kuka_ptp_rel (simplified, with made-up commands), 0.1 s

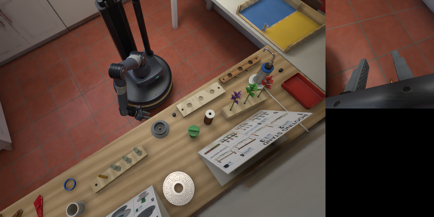R joints 47 56 94 57 62 7, 446 -171 365, 41 64 -65, 91 -24 34, 44. Torso joints 30. Base. Camera 1062 -276 1815, -38 15 -91, 55 83 -10

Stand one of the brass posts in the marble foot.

PTP_REL {A1 -0.43, A2 0.85, A3 -0.90, A4 -0.96, A5 -0.26, A6 -2.72}
